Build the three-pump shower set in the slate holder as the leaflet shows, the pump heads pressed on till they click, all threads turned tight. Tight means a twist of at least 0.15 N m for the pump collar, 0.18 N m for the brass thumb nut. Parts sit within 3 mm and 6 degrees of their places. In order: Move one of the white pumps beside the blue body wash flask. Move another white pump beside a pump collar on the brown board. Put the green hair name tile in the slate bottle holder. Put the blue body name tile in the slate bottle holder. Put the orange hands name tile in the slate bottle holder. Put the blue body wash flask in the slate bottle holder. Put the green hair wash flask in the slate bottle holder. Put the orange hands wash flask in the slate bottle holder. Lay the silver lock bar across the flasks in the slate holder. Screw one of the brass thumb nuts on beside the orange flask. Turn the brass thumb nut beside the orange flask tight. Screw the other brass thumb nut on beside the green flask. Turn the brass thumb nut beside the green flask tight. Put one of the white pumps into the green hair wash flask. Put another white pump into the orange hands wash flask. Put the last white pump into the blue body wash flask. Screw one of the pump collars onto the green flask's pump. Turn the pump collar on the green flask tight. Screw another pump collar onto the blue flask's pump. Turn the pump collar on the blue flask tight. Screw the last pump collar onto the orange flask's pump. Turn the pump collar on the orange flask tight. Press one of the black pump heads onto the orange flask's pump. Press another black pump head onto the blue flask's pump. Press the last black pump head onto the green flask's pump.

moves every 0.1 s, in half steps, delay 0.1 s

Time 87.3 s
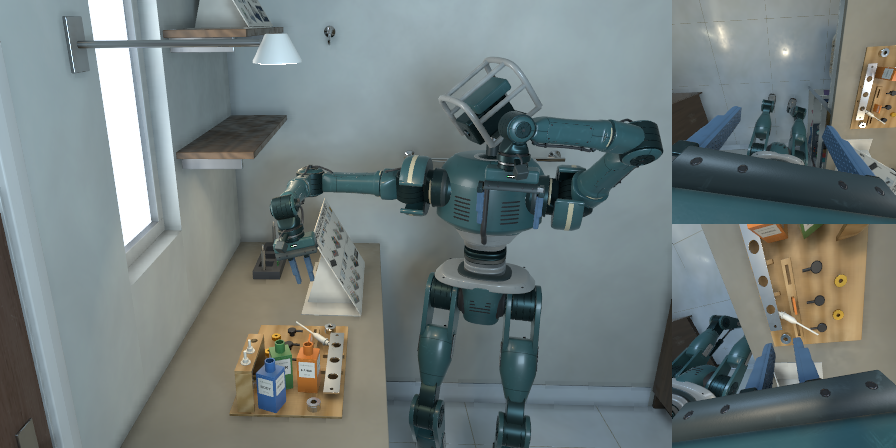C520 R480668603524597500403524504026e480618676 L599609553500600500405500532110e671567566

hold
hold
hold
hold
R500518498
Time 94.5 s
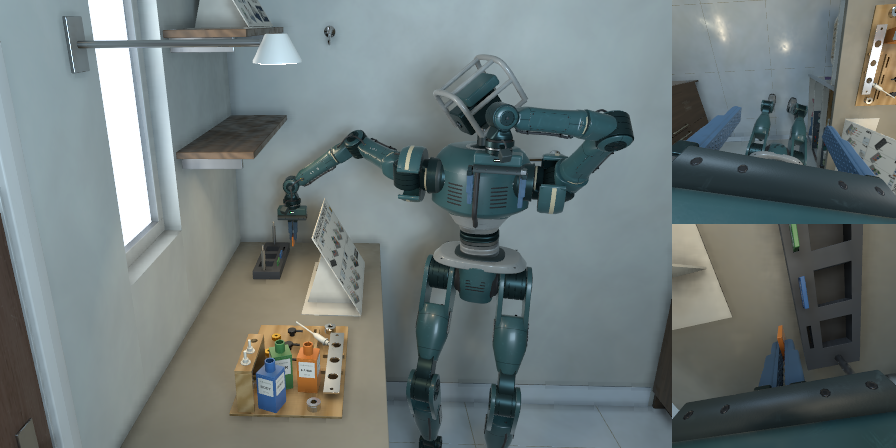C520 R455702768499600498400499505005e519606762 L601609589500600500405501532110e673567601

hold
hold
hold
hold
hold
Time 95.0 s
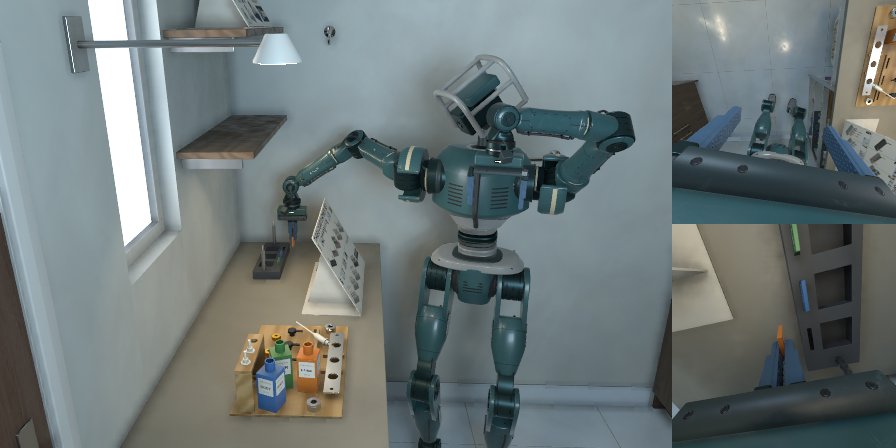C520 R455701767499600499400499505005e519606762 L601610587500600500405500532110e673567601

hold
R490504506
R478510513
R464518522502500499500
R456522528
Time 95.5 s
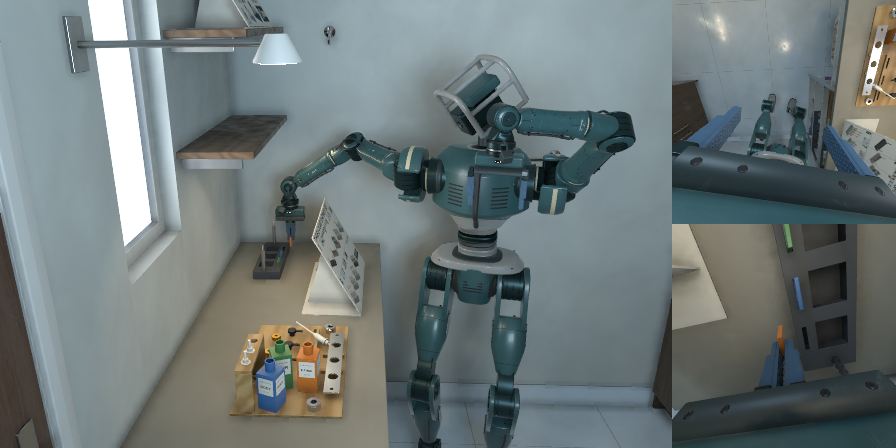C520 R452703769499600499400499505005e517608761 L601610587500600500405500532110e673567601

R461518523502500500500
R473512518
R485506511
hold
hold
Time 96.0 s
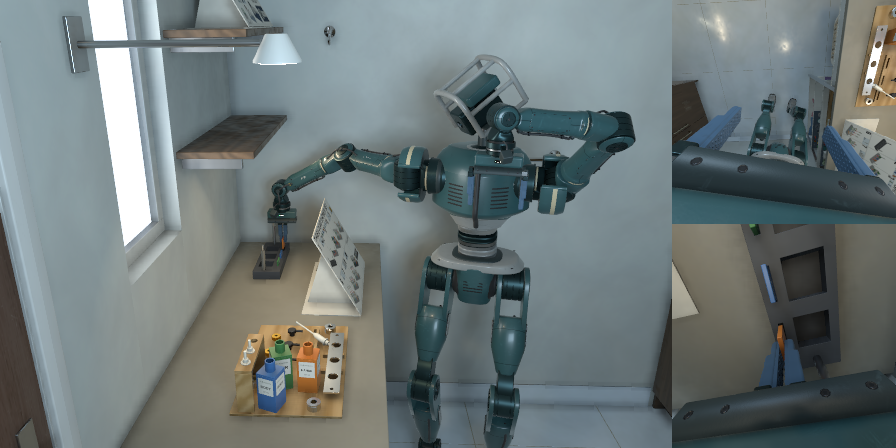C520 R444707774499600500400499505005e509617756 L601610587500600500405500532110e673567601

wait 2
R500502500
R500506500502500500500
R500510500
R500514500
R500516502
